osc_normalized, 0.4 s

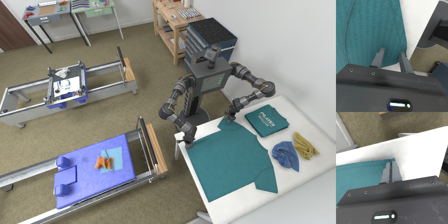R 522 -406 844, 0 0 -100, -100 -2 0, 4. L 408 97 814, 0 0 -100, -100 -2 0, 40. Base. Camera 881 -691 2081, -52 17 -84, 34 94 -2

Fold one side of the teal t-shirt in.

[0.000, 0.000, 0.000, 0.000, 0.000, 0.000, 0.89, 0.002, 0.000, 0.021, 0.000, 0.000, 0.000, 0.21, 0.000, 0.000, 0.000]
